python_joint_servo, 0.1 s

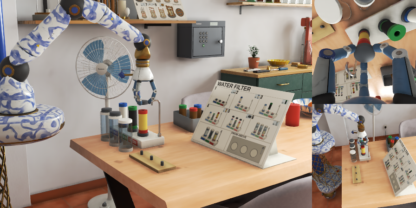R joints 3 40 31 88 -23 59 -38, 550 155 191, -1 0 -100, 32 95 -1, 42, tips 0 -28 146, 26 15 146, -24 14 146. Torso joints 545. Base. Camera 671 -1497 519, -4 98 -20, 100 4 0
arm.servo_j([0.059, 0.697, 0.542, 1.539, -0.399, 1.026, -0.655])
arm.gripper.move(0.042)
arm.move_thumb(0.000, -0.028, 0.146)
arm.move_index(0.026, 0.015, 0.146)
arm.move_middle(-0.024, 0.014, 0.146)
torso.move(0.545)
base.move(0.000, 0.000, 0.000)

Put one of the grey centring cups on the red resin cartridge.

arm.servo_j([0.053, 0.710, 0.532, 1.564, -0.416, 0.982, -0.647])
arm.gripper.move(0.027)
arm.move_thumb(0.000, -0.018, 0.142)
arm.move_index(0.012, 0.008, 0.141)
arm.move_middle(-0.010, 0.006, 0.140)
